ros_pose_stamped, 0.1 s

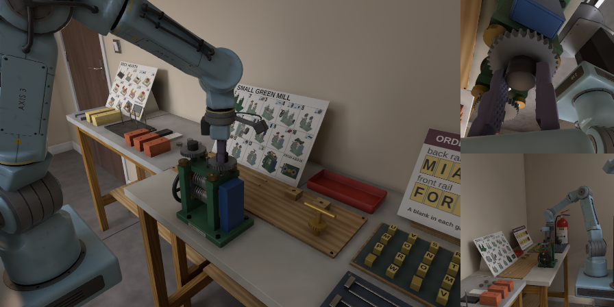R 425 -212 1069, 1 2 -100, -76 -65 -2, 29. Base. Camera 0 -670 1369, 64 64 -42, 71 -71 -1
pose: {position: {x: 0.4250, y: -0.2117, z: 1.0691}, orientation: {x: -0.908, y: 0.419, z: 0.000, w: 0.010}}
gripper: {position: 0.0292}
base: {forward: 0.0000, left: 0.0000, turn_left: 0.000}

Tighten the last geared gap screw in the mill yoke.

pose: {position: {x: 0.4234, y: -0.2058, z: 1.0691}, orientation: {x: -0.806, y: 0.592, z: 0.002, w: 0.008}}
gripper: {position: 0.0193}
base: {forward: 0.0001, left: 0.0001, turn_left: 0.000}
